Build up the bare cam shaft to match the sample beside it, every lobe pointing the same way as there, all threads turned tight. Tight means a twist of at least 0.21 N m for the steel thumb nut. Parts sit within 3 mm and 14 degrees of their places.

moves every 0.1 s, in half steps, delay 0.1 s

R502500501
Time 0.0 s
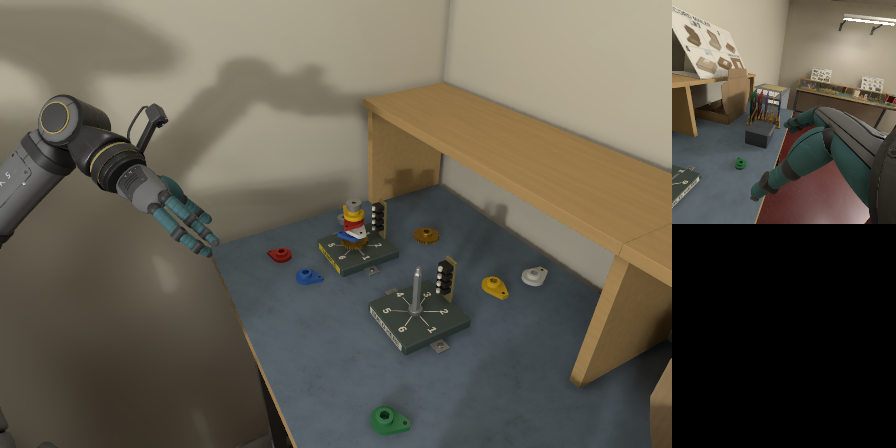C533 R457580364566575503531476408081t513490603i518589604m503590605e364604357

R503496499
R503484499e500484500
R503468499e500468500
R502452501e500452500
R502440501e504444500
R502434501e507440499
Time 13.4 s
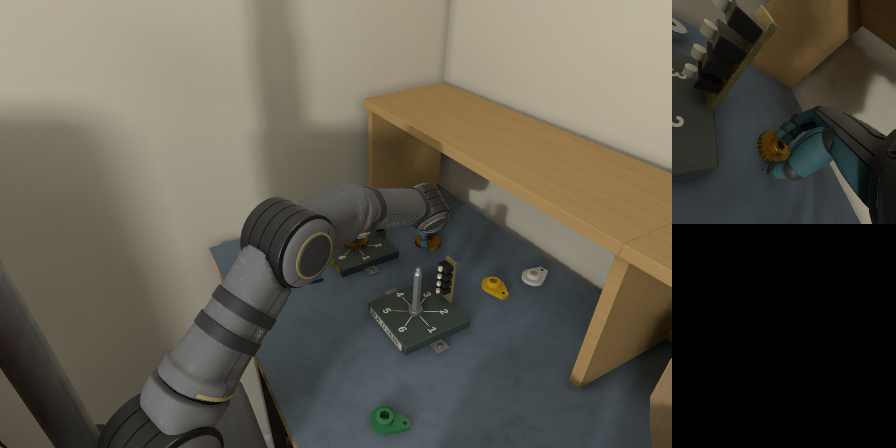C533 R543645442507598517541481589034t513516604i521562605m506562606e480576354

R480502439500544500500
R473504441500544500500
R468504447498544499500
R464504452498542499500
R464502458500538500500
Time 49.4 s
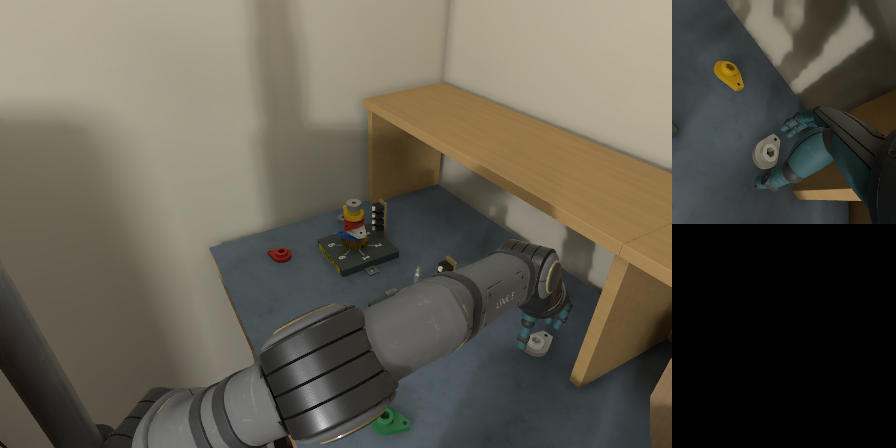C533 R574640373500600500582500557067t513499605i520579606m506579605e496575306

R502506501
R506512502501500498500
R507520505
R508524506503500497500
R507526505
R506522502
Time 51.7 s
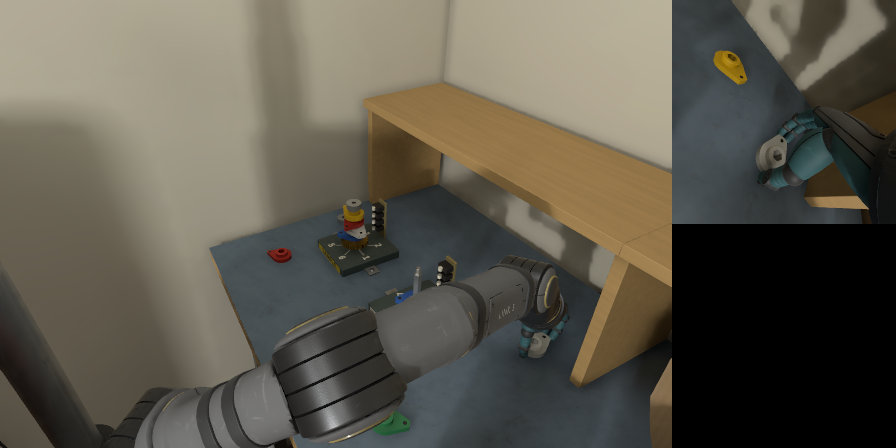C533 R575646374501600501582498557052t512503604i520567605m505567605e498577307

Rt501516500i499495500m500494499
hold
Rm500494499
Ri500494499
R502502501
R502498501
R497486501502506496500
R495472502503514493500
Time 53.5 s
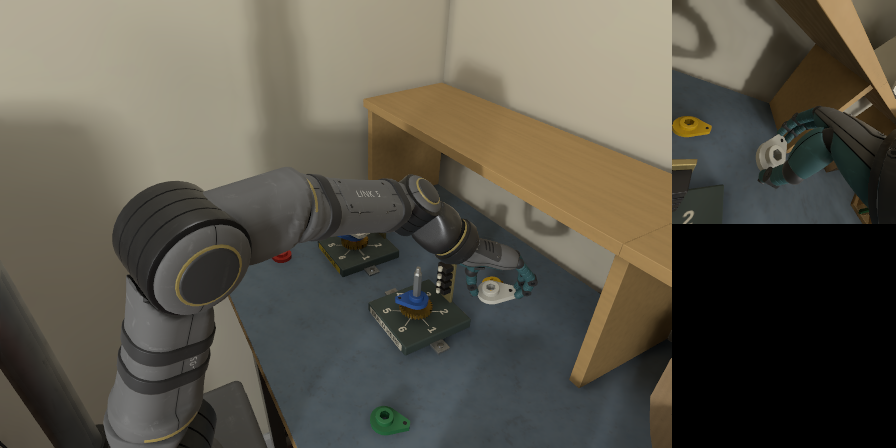C533 R553619378521597512593484467050t513505605i520567605m506567605e466557324

R412466523508580521500
R414478528503578523500
R420490533497572527500
R432500536491566527500
R449508532489552526500
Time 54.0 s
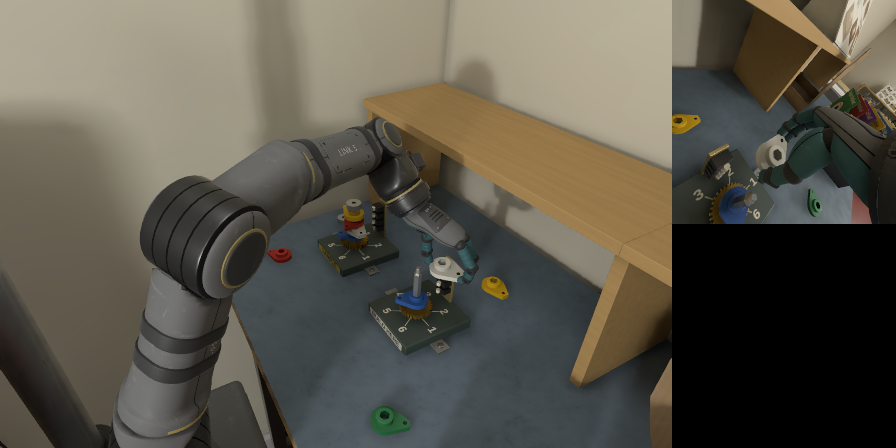C533 R535614384511599505563497422050t513505605i520567605m506567605e473561332

R464512528489540521500e554546552
R479512517492524514500
R490508509494514508500
hold
hold
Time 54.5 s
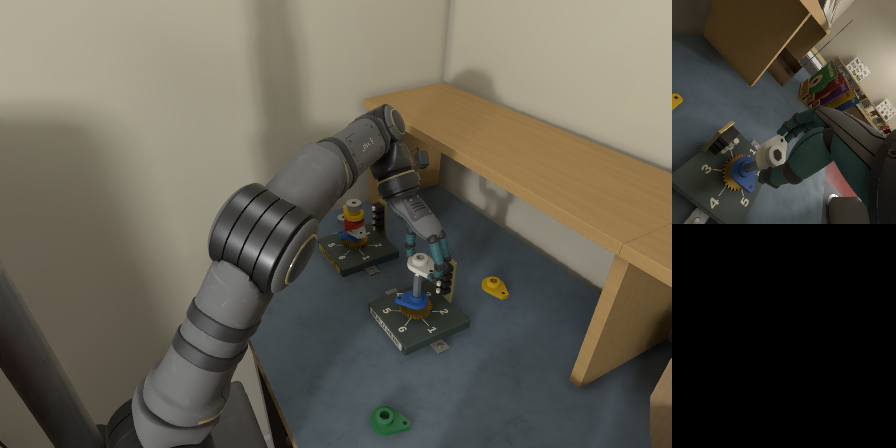C533 R530616387501600498547498412050t513505605i520567605m506567605e480567340

hold
R500502500
R498504499
R498508499
R498512499
R499516497
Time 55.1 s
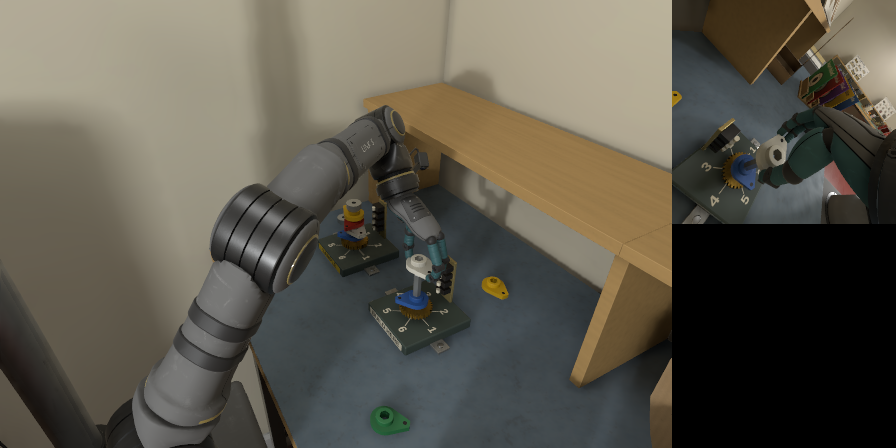C533 R529617388501600498547498412050t513505605i520567605m506567605e480567340

R499520497
R501522498
R501524498
R501534498
R501542498
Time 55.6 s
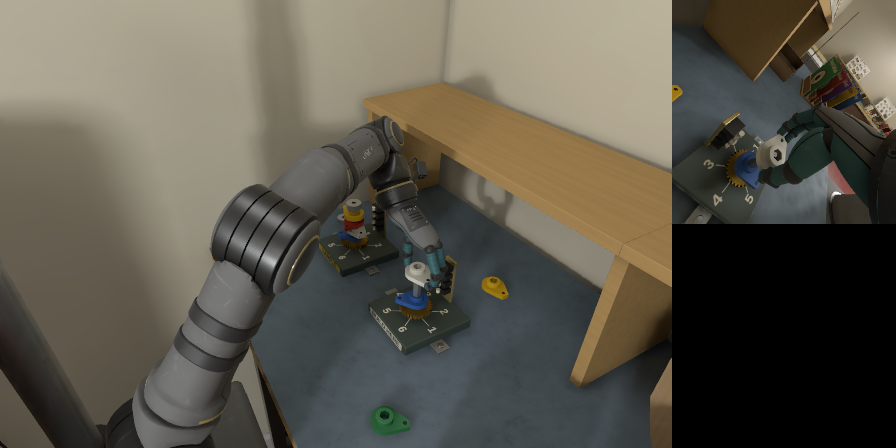C533 R529621387501600498547498412050t513505605i520567605m506567605e481568340

R501548498
R500546500
R500536500
R501522498
R501510498
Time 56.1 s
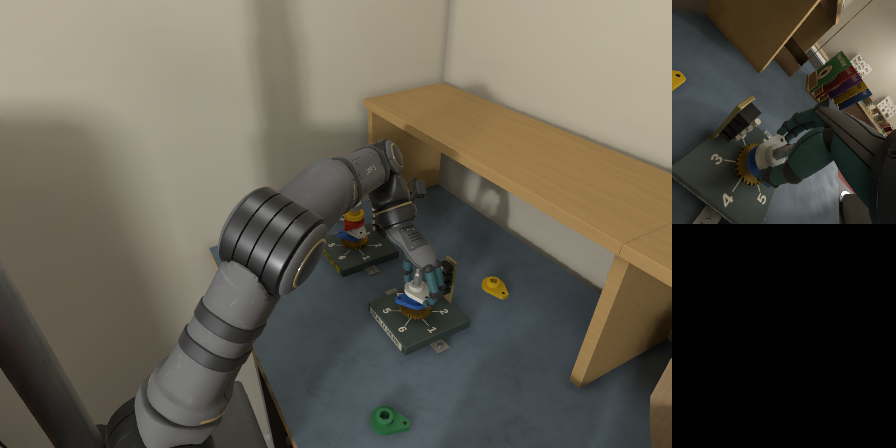C533 R529631388501600498547498412050t513505605i520567605m506567605e482569340

hold
Rt499514499
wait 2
Rt499507500i499497500m500497500
Rt501500500i500499500m500499500
Rt500499500i500501500m500501500
Rt500499500i500502500m500502500
R500498500t500498500i500502500m500502500
R501492498t500497500i500503500m500503500
R501480498t500494500i500509500m500509500
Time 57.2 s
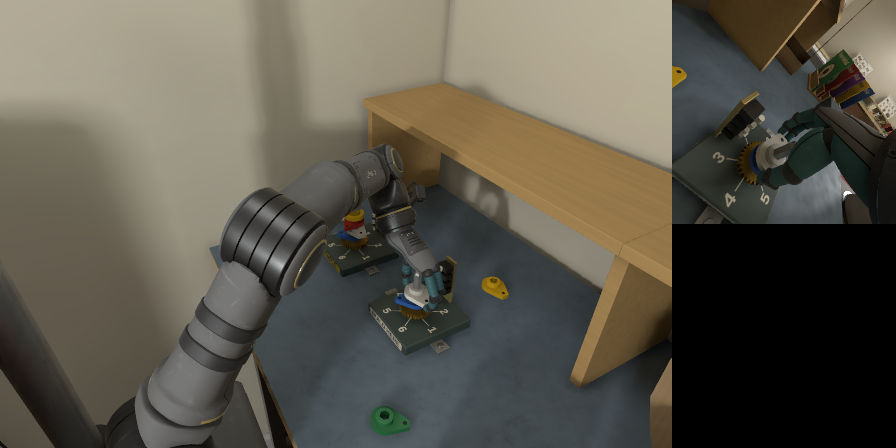C533 R529631388501600498547498412055t513502604i520570605m506569605e482569340

R500464500t499504500i500501500m500502500
R494446504503494497500
R484432511508486492500t499505500
R466428523513472486500t500501500i500499500
R447434536516458483500t500505500i499497500m500497499e440456463
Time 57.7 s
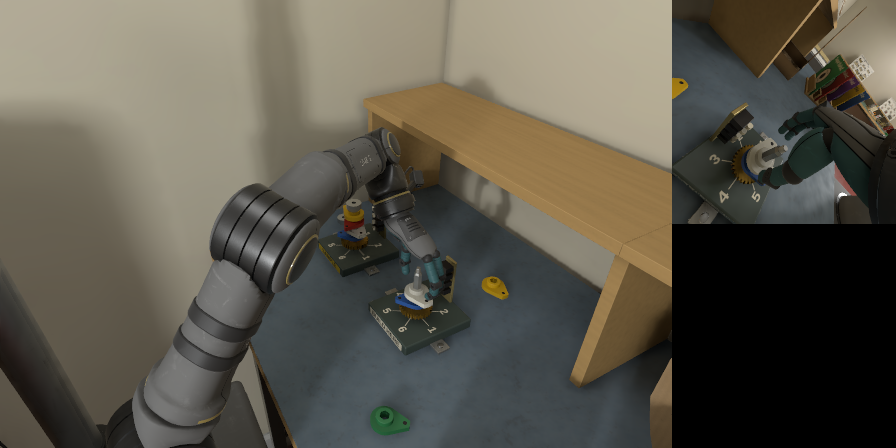C533 R528622389503600501551499414055t513504604i520571605m506572606e477565338

R425452553518442479500t500502500i499500500m500499500e426456459
R410470563518432477500t500504500i500498500m500498500e418460458
R399492572516426478500t500501500i500501500m500501500
R396508575512422481500
R395522577507420483500
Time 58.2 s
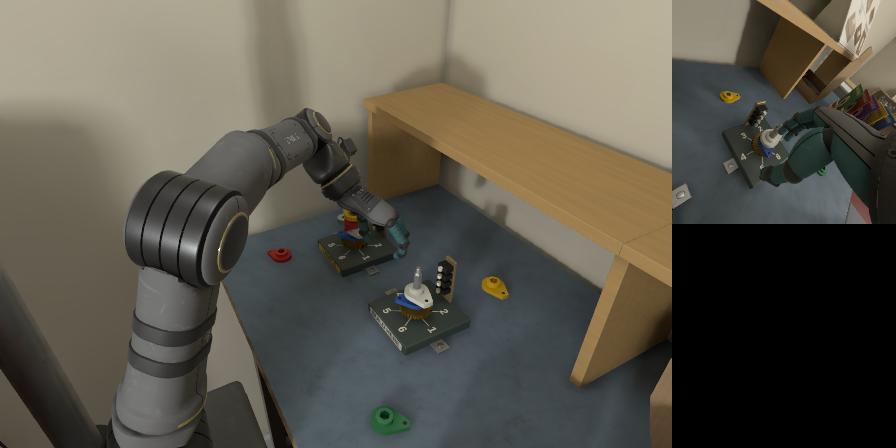C533 R511614402515597518583497445050t513508605i520570605m506570605e461557330

R398530576502420486500
R400536575496420489500
R405540574491420492500
R407546573488420493500
R413550571483420495500
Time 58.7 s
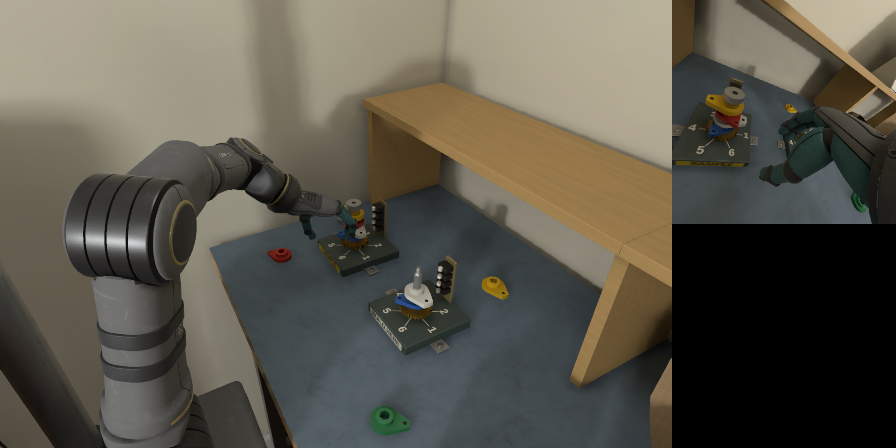C533 R488621419511596524599488502051t513508605i520571605m506571605e456556330

R417556567480420496500
R422558564477422499500
R432558558476428500500e558530551
R443556552475434502500
R459548539478448501500
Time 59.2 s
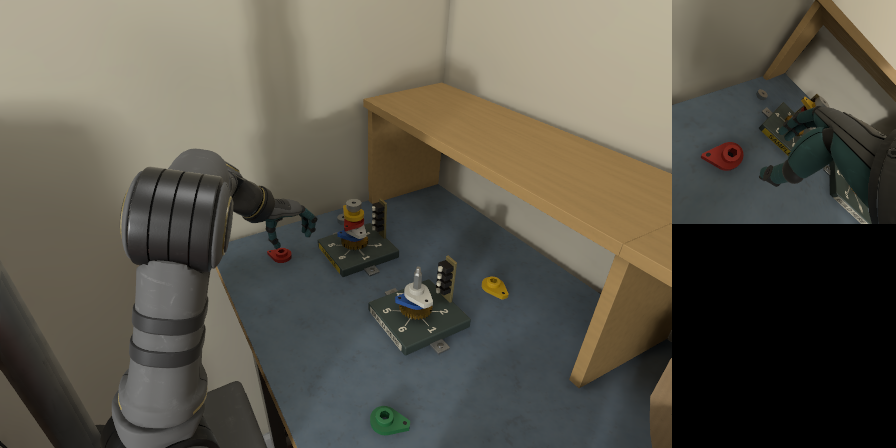C533 R470633433503599511581491558051t513508605i520571605m506571605e467561340

R470538529481460503500
R483524514488476502500
R492512508493486501500
hold
hold
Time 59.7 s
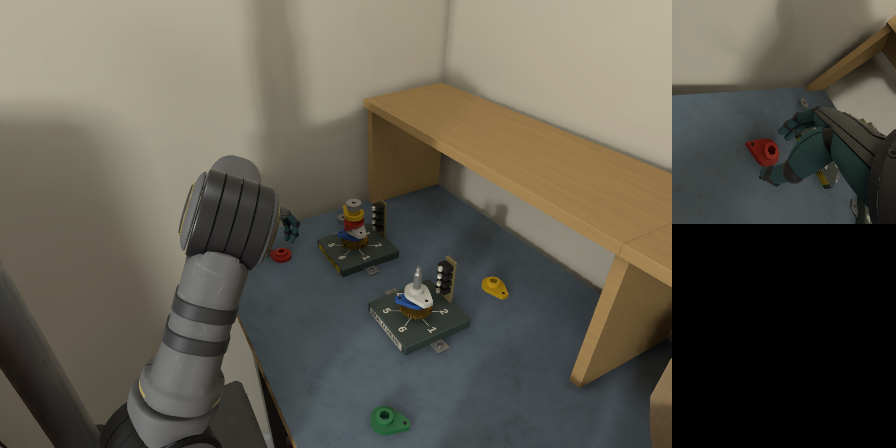C533 R465640437500600500565500576051t513508605i520571605m506571605e471565345

hold
R503504499
R504510502502498501500
R504520502503496499500
R503526503503496497500
R502526501
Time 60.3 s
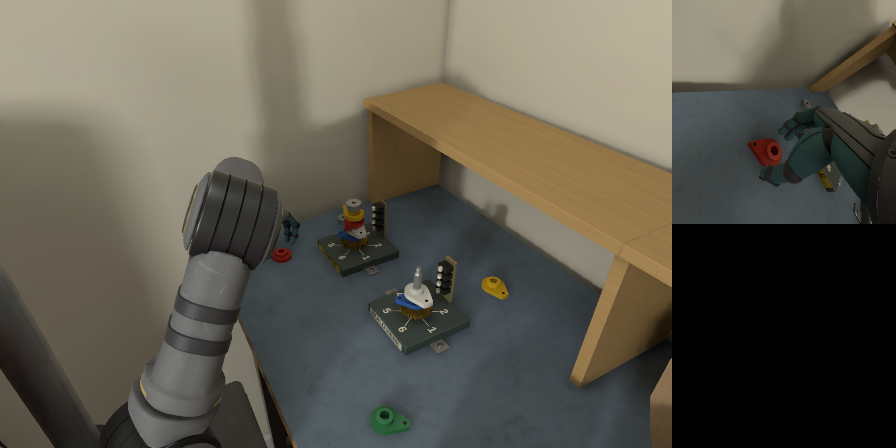C533 R465642438500600501563499577051t513508605i520571605m506571605e472566346

R502522501503498499500
R503514499
R503510499t500503500i500497500m500497500
Rt500505500i500495500m500495500
Ri500495500
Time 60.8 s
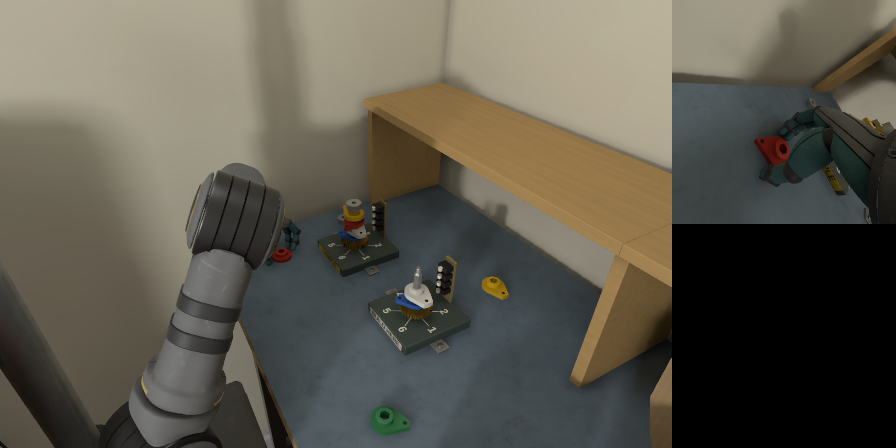C533 R465646438501600502562497578049t513508604i520569605m506570605e472567347

Rt500505500i500495500m500495500
Ri500495500m500495500
Rt500505500i500495500m500495500
Rt500501500i500495500m500495500
Ri500495500m500495500
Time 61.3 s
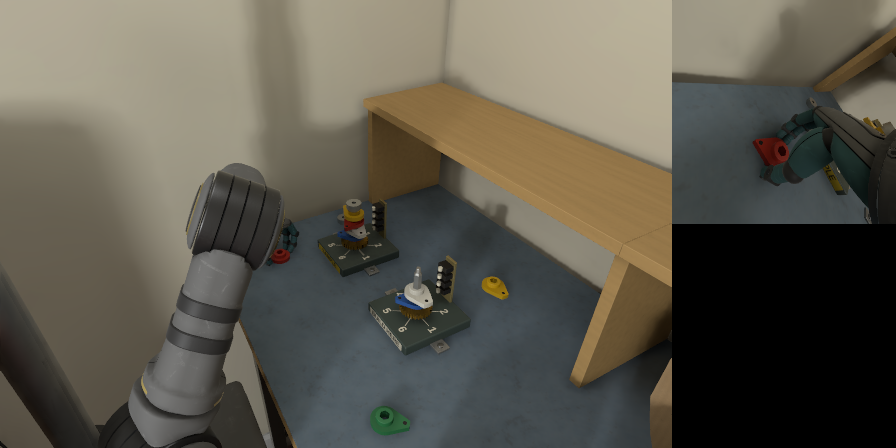C533 R465646438501600502562498578041t513509604i520562605m506562605e472567347

Ri500495500m500495500
Rt500501500i500495500m500495500
Ri500495500m499500500
Rt500503500i500499500m500499500e484494502
Rt500508500i500498499m500497499e468486499
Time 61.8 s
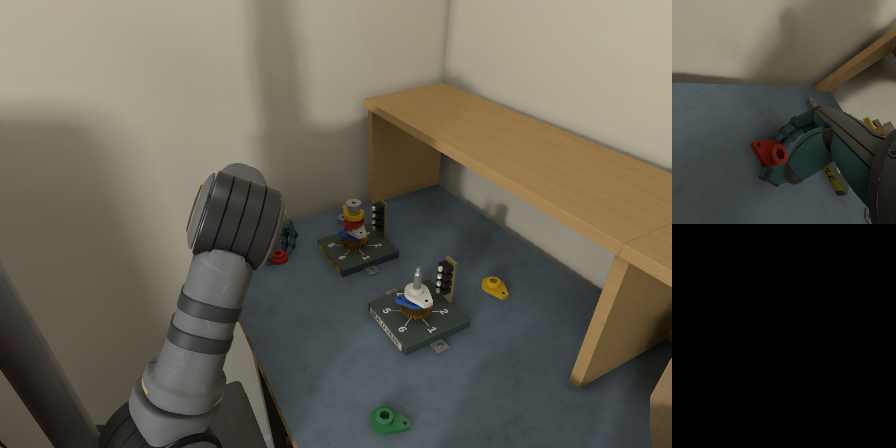C533 R465646438501600502562498578037t513508604i520556606m505558605e472566347

Rt501513499i499496498m500495498e454482500
Rt501516499i499494498m500494498e452482499
Rt501515499e454486500
Rt501515499
hold
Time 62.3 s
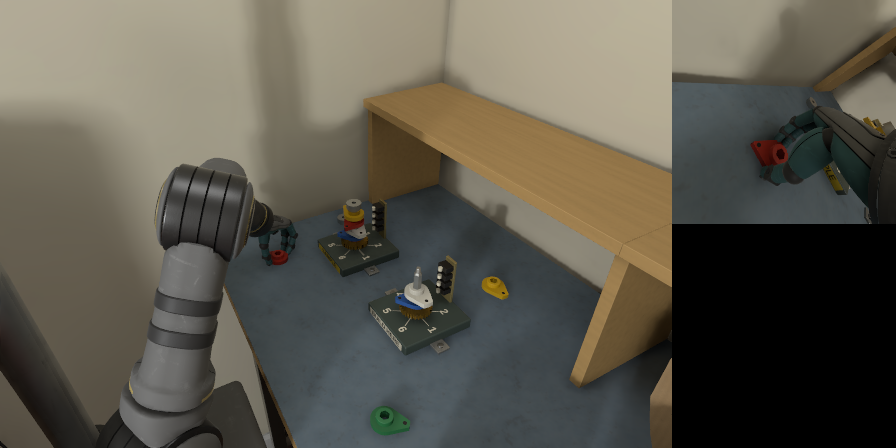C533 R465646438501600502562498578034t513509604i520555605m506556605e463563347

hold
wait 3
R503502499
R503500499
R503494497
R506486496503498499500
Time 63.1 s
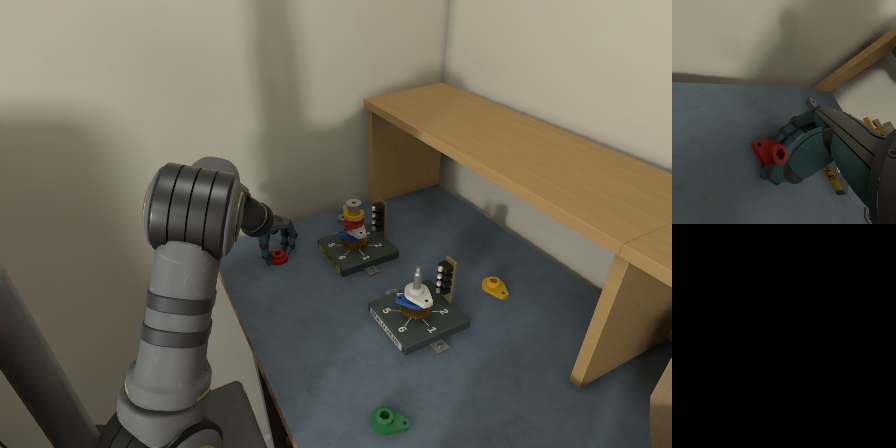C533 R465646438501600502562498578034t513509605i520555605m506556605e462563346

R513466486505494498500
R522446475508488497500
R539424460511478494500
R551414448511470494500
R559418445509466493500
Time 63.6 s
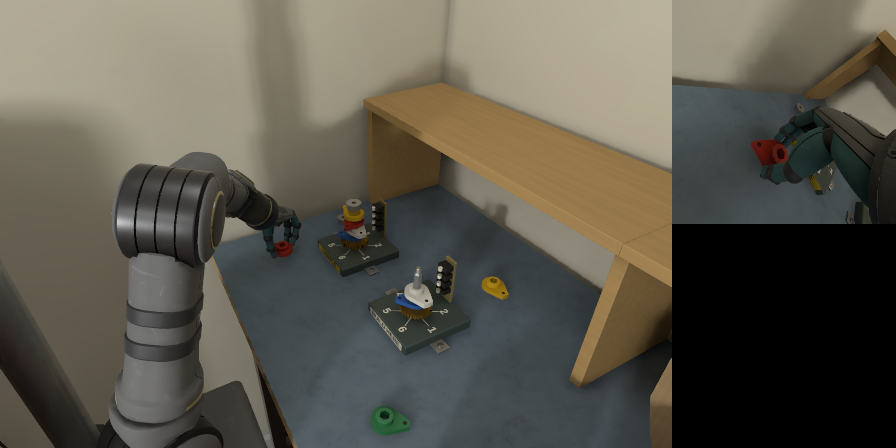C533 R471634433503600508553492584034t513510605i520555605m506557605e457557334

R561428450508466492500
R563438455506468492500
R567442455504466491500
R571446452501462492500
R575448447499456491500
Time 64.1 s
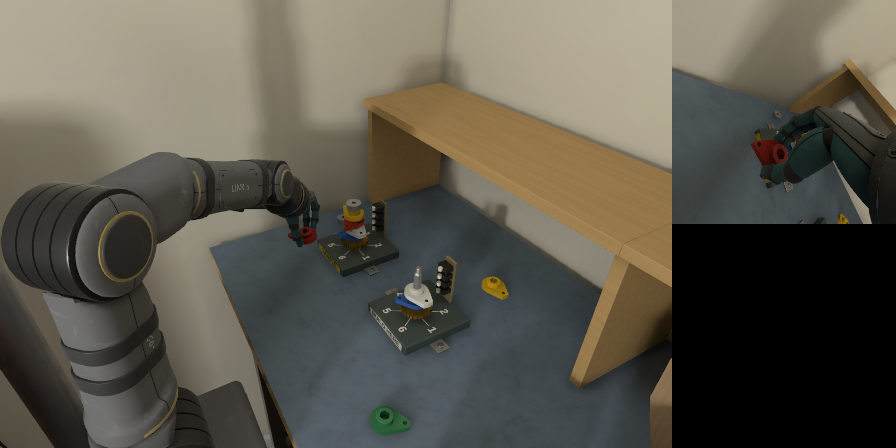C533 R486619421507599513527486595034t513510605i520555605m506557605e447554322

R586450441498448490500
R600452434496440489500
R610460427493434491500
R614474423491430492500
R615490421487426494500
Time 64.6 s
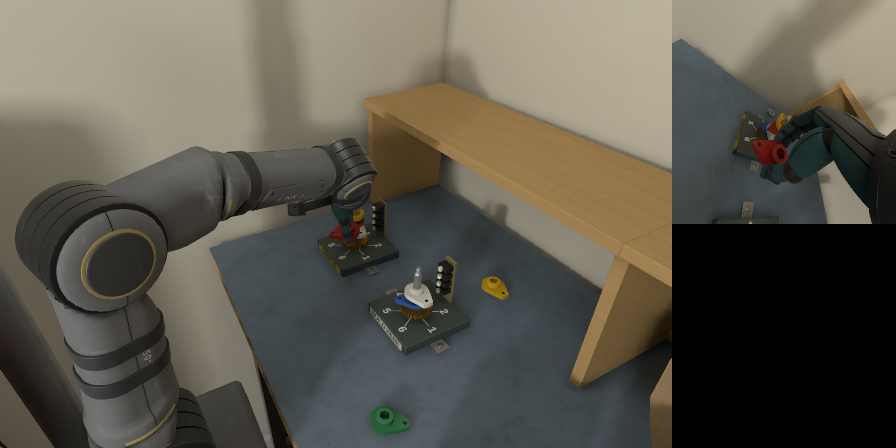C533 R505611408508599512487489598034t513510605i520555605m506557605e454554322

R609504423486424498500
R598516429483428504500
R580522436484438506500
R558522451488452508500
R538518466492466509500
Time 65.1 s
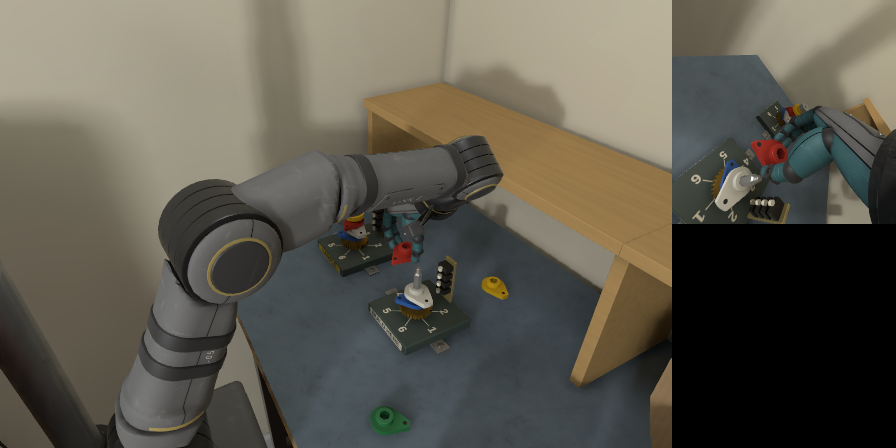C533 R525614393502600504441497581034t513510605i520555605m506557605e476562330

R522512479495480507500
R511506490496490505500
R504502495
hold
hold
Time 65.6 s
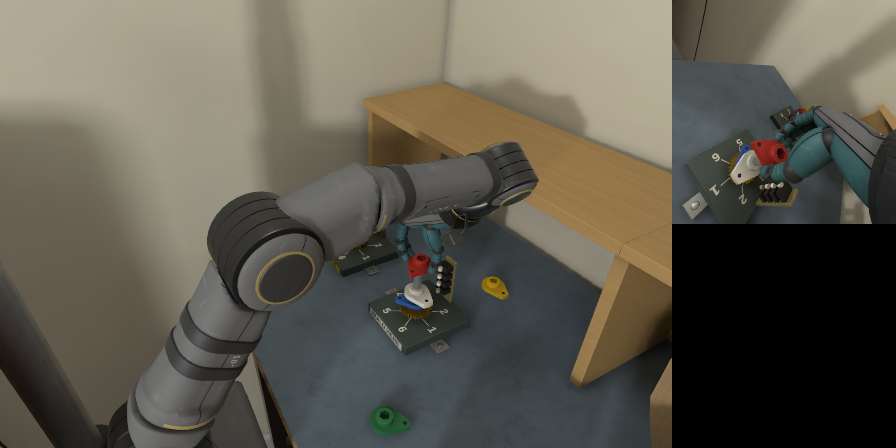C533 R528616390498600502434497575034t513510605i520555605m506557605e482565332

hold
R499500502500498500500
R497502501
R497508503500496500500
R497514501
R499518502
R500520500
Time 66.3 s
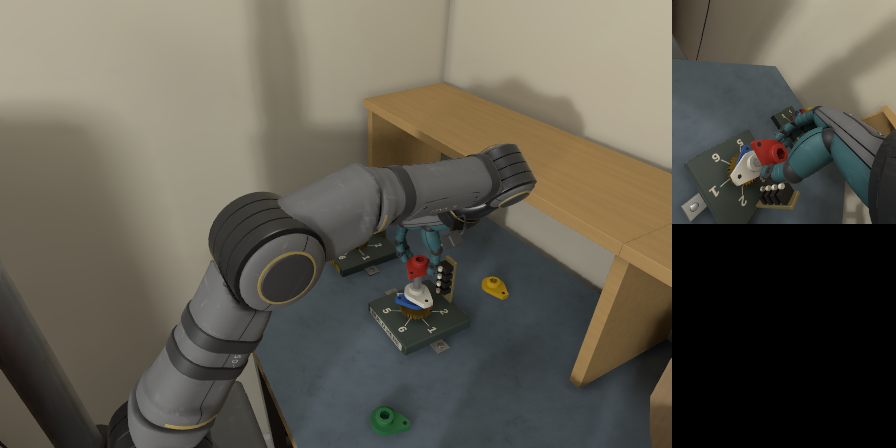C533 R527617391498600502432497574034t513510605i520555605m506557605e482566332

R501524498
R501526498
R501532498
R500538500
R501532498
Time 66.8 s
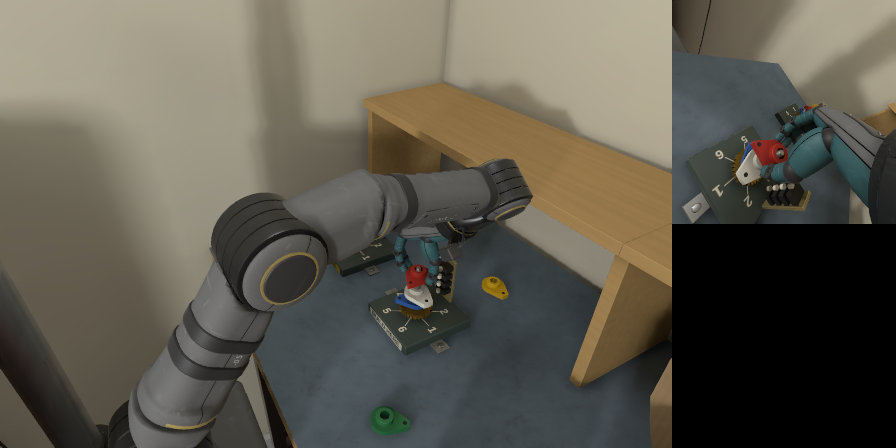C533 R527623391498600502432497573034t513510605i520556605m506557605e483566332

R501522498
R501510498
hold
hold
hold
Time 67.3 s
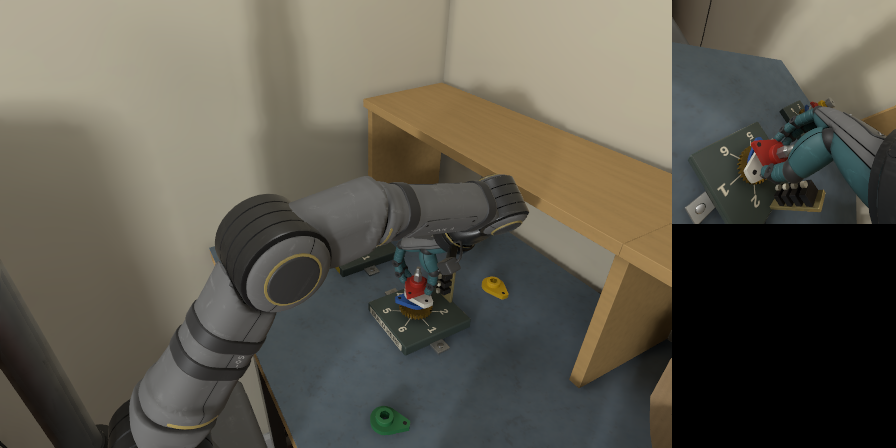C533 R527627391498600502432497573034t513510605i520556605m506557605e483566332

Rt500507499i500497499m500497499
Rt501500500i500499500m500499500
Rt500499500i500501500m500501500
Rt500499500i500502500m500502500
R501498498t500498500i500502500m500502500
R500492500t500497500i500503500m500503500
R500482500503500499500t500494500i500511500m500511500
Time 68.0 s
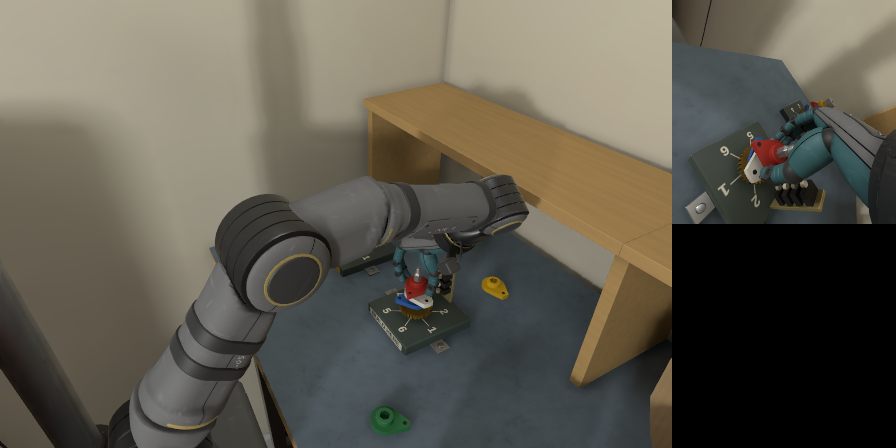C533 R527627391498600501432497574039t513507605i520558605m506560606e483566332

R504468500503502497500t500501500i500507500m500507500
R512452498509512493500t500501500i500507500m500506500
R520442498516524489500t500504500
R536438498524538484500t500504500
R550442500530552480500
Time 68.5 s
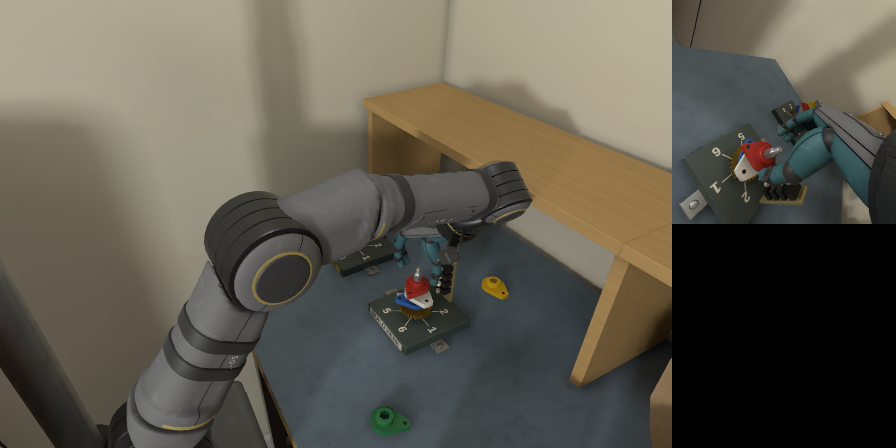C533 R530618391503600508439496579049t513507605i520568605m506569606e479563329

R569458506535562480500
R584478512534568482500
R594512519531568489500
R598544525525566498500
R591576531520560509500
